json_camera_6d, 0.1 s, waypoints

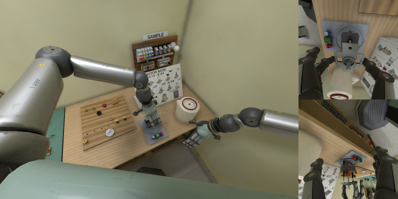R 245 201 636, -44 42 79, -36 72 -59, 126, tips 0 -75 145, 23 74 147, 0 74 147, -23 74 146. L 17 103 680, 18 57 80, -42 -69 59, 66, tips 0 44 145, 23 -78 145, 0 -39 146, -23 -78 145. Base. Head 7 51. Camera 1568, 0 -63 -78
{"right": {"position": [0.245, 0.201, 0.636], "rotation": [0.821, 0.546, 0.168, -0.360, 0.723, -0.589], "gripper": 0.126, "thumb": [0.000, -0.075, 0.145], "index": [0.023, 0.074, 0.147], "middle": [0.000, 0.074, 0.147], "ring": [-0.023, 0.074, 0.146]}, "left": {"position": [0.017, 0.103, 0.680], "rotation": [-0.889, 0.443, -0.113, -0.419, -0.691, 0.589], "gripper": 0.066, "thumb": [0.000, 0.044, 0.145], "index": [0.023, -0.078, 0.145], "middle": [0.000, -0.039, 0.146], "ring": [-0.023, -0.078, 0.145]}, "base": [0.000, 0.000, 0.000], "head": [0.115, 0.890]}

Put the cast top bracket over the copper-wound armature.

{"right": {"position": [0.244, 0.200, 0.636], "rotation": [0.821, 0.545, 0.171, -0.358, 0.724, -0.590], "gripper": 0.126, "thumb": [0.000, -0.076, 0.145], "index": [0.023, 0.074, 0.147], "middle": [0.000, 0.074, 0.146], "ring": [-0.023, 0.074, 0.146]}, "left": {"position": [0.016, 0.106, 0.682], "rotation": [-0.891, 0.443, -0.103, -0.415, -0.697, 0.585], "gripper": 0.051, "thumb": [0.000, 0.020, 0.141], "index": [0.023, -0.078, 0.145], "middle": [0.000, -0.004, 0.137], "ring": [-0.023, -0.078, 0.145]}, "base": [0.000, 0.000, -0.001], "head": [0.111, 0.890]}
